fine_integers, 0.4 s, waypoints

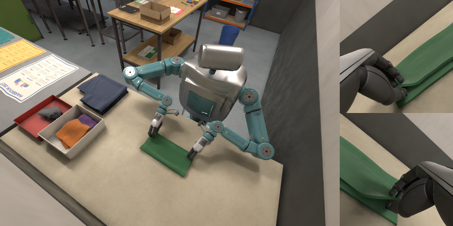R 519 -130 824, 39 9 -92, 92 -2 39, 10, tips 15 35 124, 21 60 125, 4 60 125. L 510 118 824, 38 -15 -91, -92 3 -39, 12, tips 15 -34 124, 21 -60 125, 4 -61 125. Base. Camera 917 165 1684, -55 -28 -79, -54 84 7
51885,-13027,82414,20366,20333,5055,1041,1527,3465,12410,2076,5970,12519,382,6041,12517,51021,11807,82376,-19884,21219,-5624,1152,1505,-3397,12385,2098,-6011,12509,383,-6086,12484,0,0,0

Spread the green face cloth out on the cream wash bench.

51264,-12972,82476,21069,20964,3965,2425,1514,2505,12437,2093,6792,12518,408,6805,12505,50478,11840,82507,-20653,21846,-4596,2609,1508,-2321,12427,2097,-6863,12547,373,-6870,12536,1,-24,1
